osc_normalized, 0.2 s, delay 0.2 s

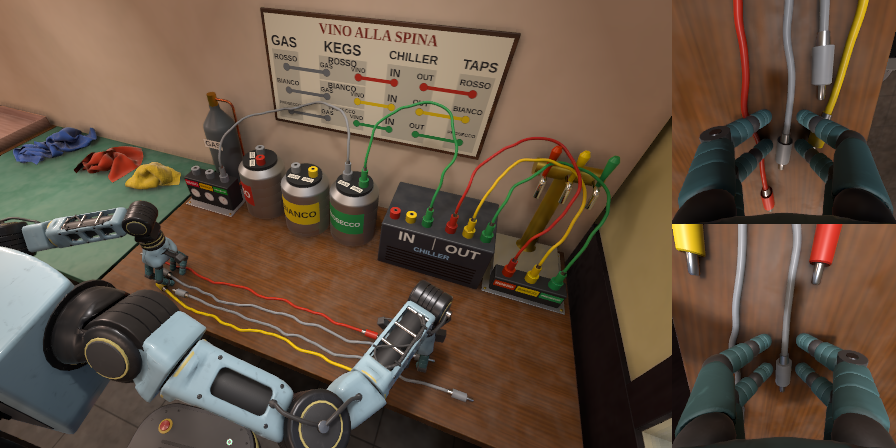R 297 -650 15, 0 0 -100, 100 -1 0, 25, tips 18 -21 131, 19 20 131, -19 21 131, -19 -21 131. L 396 37 15, 0 0 -100, -97 25 0, 25, tips 19 21 131, 19 -21 131, -19 -20 131, -19 20 131. Base. Camera -94 -552 806, 70 15 -70, 20 -98 -1

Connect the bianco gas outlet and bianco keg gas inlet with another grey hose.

[0.000, 0.000, 0.000, 0.000, 0.000, 0.000, 0.86, 0.000, 0.024, 0.000, 0.000, -0.022, 0.000, 0.000, 0.018, 0.001, 0.000, 0.011, 0.000, 0.000, 0.000, 0.000, 0.000, 0.000, 0.000, 0.84, 0.000, -0.025, 0.000, 0.000, 0.021, 0.000, 0.000, -0.007, 0.001, 0.000, -0.012, 0.000, 0.000, 0.000, 0.000]
